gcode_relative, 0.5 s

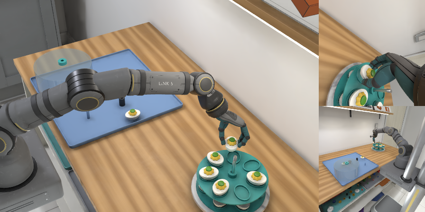R 653 -240 125, -12 -16 -98, 82 -57 -1, 33, tips 13 16 105, 20 61 105, 5 62 106. Base. Camera 15 -928 1021, 38 67 -64, 87 -49 0

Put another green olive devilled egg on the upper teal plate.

G91 G1 X0.9 Y-7.6 Z-7.3 A0.2 B0.2 C-2.5 S29.2
